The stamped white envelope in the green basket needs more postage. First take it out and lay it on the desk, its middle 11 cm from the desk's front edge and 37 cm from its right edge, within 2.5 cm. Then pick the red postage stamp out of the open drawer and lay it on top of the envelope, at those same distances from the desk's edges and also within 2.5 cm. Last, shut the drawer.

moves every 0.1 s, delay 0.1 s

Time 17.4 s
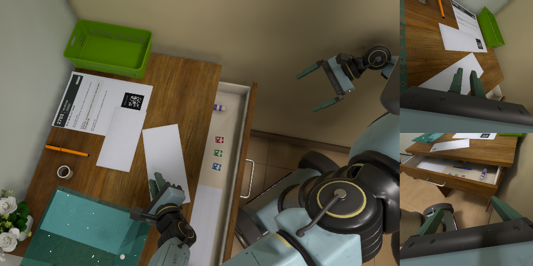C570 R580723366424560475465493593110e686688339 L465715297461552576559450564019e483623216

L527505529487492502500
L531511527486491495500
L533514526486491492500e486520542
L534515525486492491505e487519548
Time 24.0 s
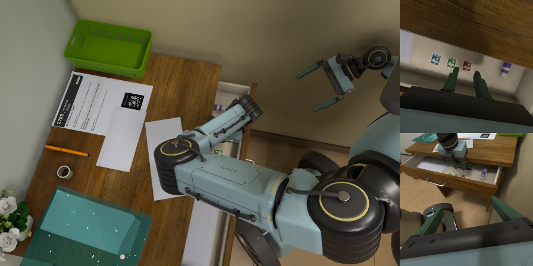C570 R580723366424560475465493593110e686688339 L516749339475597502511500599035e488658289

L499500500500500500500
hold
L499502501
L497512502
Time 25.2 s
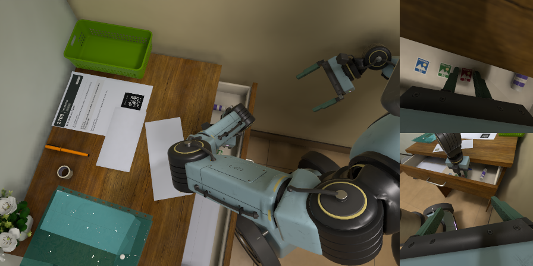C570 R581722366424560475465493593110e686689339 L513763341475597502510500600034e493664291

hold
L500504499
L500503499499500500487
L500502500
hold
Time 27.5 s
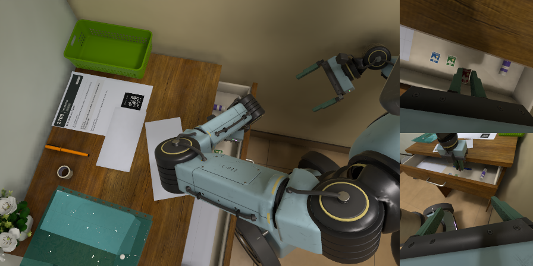C570 R580723366424560475465493593110e686689339 L517747340476597503510500599020e488657290

L500500500500500500497
L499492500500503501500
L498478501500508503500
L496466501501512505500
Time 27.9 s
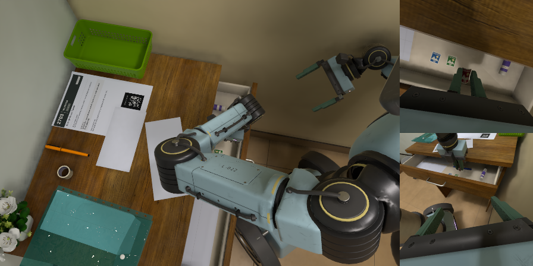C570 R580723366424560475465493593110e686689339 L517746340475597503512500599019e487656290

L493460500501515506500e486474498
L483464495502515506500e483472490
L469476487502512506500
L458487480501510505500
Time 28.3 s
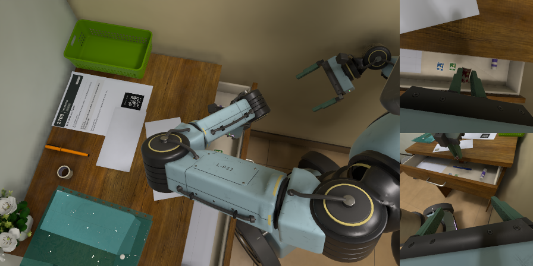C570 R580723366424560475464493593110e686688339 L513730339468594511532500595019e481646287

L454496477501507504500
L453501477502505504500
L452502476502505504500
L453502476502505503500
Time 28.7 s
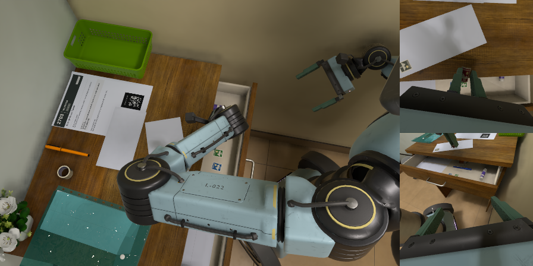C570 R580723366424560475465493593110e686688339 L494727330463592517542500591019e474639271

L452502476502505503500
L458504479501505503500
L467510484501504503500
L480516490501502502500
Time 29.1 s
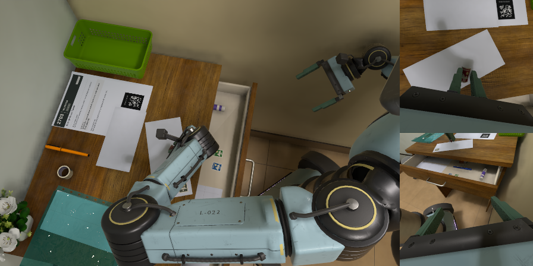C570 R580722366424560475465493593110e686688339 L475728320461589522549500587019e472634254

L492518495
L499514499
L500507501
L500502500
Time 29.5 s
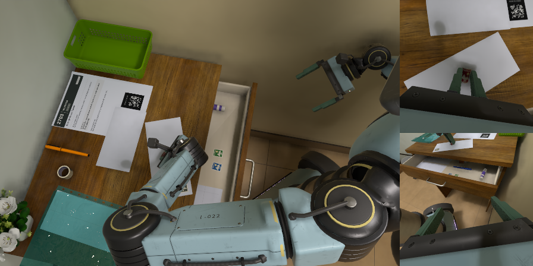C570 R580723366424560475465493593110e686689339 L469735317460588524551500586019e473636252

Le499497503
hold
hold
hold
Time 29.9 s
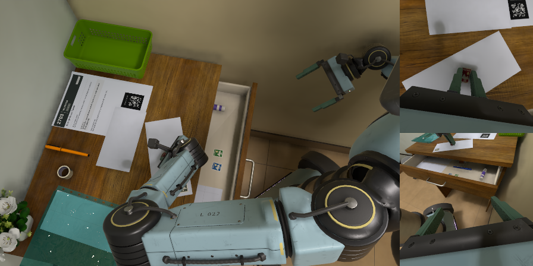C570 R580723366424560475465493593110e686689339 L469735317460588524551500586019e473636253

L500500500500500500520
hold
hold
hold
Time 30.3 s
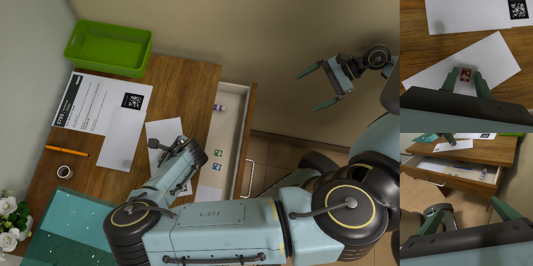C570 R580723366424560475465493593110e686689339 L470735317460588524551500586039e473636253

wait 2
L502495499
L506487497
L508481495
L510480494
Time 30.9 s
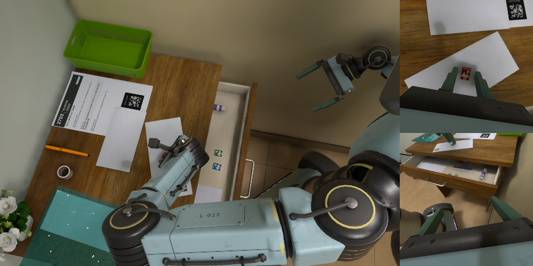C570 R580723366424560475465493593110e686689339 L471733317460588524551500586039e472634252

L507484496
hold
hold
L500500500
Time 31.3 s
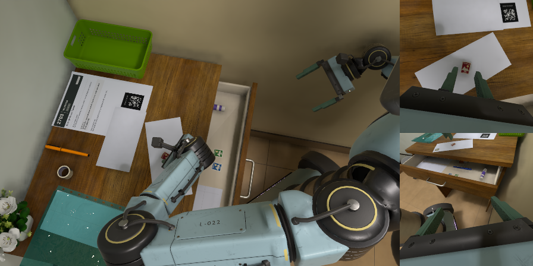C570 R580723366424560475465493593110e686689339 L474726315460588524551500586039e472632248

hold
L507500501
L518502504500498499500
L531503508499497499500
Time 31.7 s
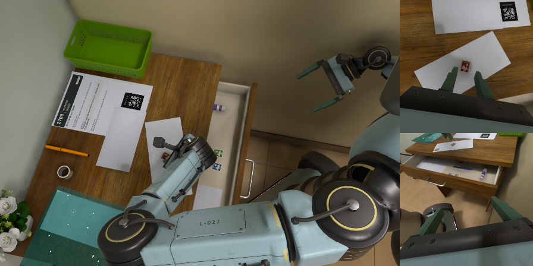C570 R580723366424560475465493593110e686689339 L476727315460588524551500586039e472632248

L544504510499496498500
L551504512499495498500
L554504512499495497500
L554504513498495497500e511522543
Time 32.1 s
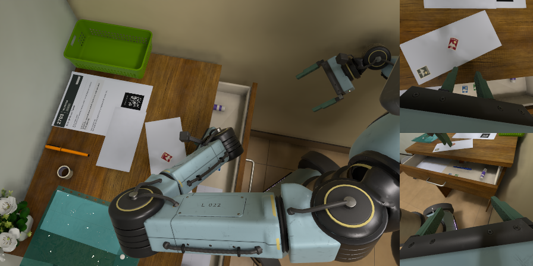C570 R580723366424560475465493593110e686689339 L495728320461590520545500589039e473639260

L554504513498495497500e515522545
L553504513499495498500e519524543
L553504512499495498500e523526540
L553504512499496497500e527525538
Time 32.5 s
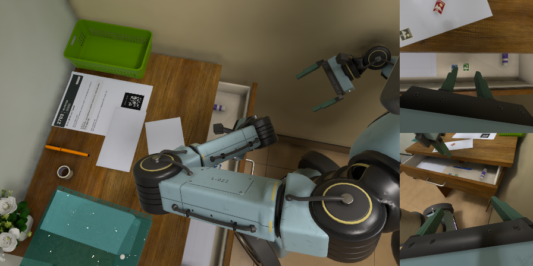C570 R580723366424560475465493593110e686688339 L518730326463592515538500593039e479649278

L555504513499496497500
L551511512499495497500
L545522510499496498500
L532535506499497498500
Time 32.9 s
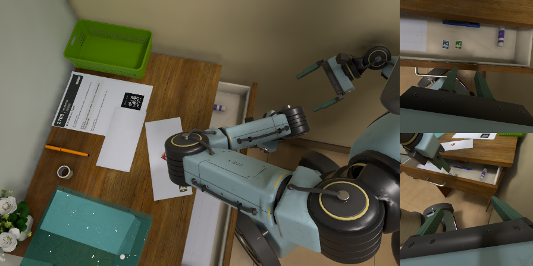C570 R580723366424560475465493593110e686688339 L540734331466594511531500595039e492660294

L516547503500499499500
L498547502501500501500
L482536504502499505500
L470521507503498507500
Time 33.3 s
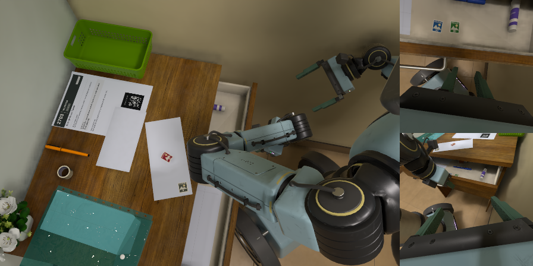C570 R580723366424560475465493593110e686688339 L544752333465593510529501596039e503670297

L463509507503498509500
L457503508503497511500
L455501509503497511500e492493501
L456500509503497511500
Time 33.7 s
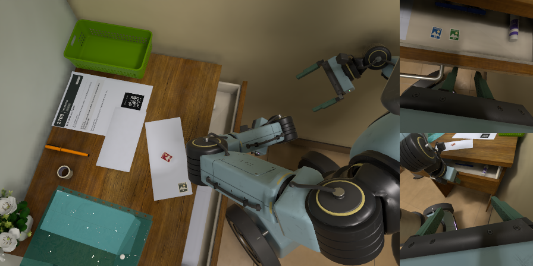C570 R580723366424560475465493593110e686688339 L529756336452587511525501597039e502670295

L457499509503497512500
L459499508503497511500
L461499508503497510500
L466499507502498507500
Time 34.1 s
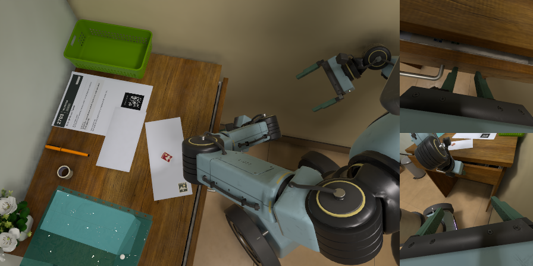C570 R580723366424560475465493593110e686689339 L512756339438578512520501598039e500668296

L474499505501499504500
L481499504
L484499503
L488499503
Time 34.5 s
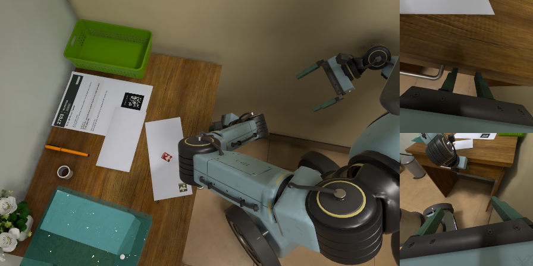C570 R580723366424560475465493593110e686689339 L502756341434574512518500598039e498667295

L493500501
hold
hold
hold
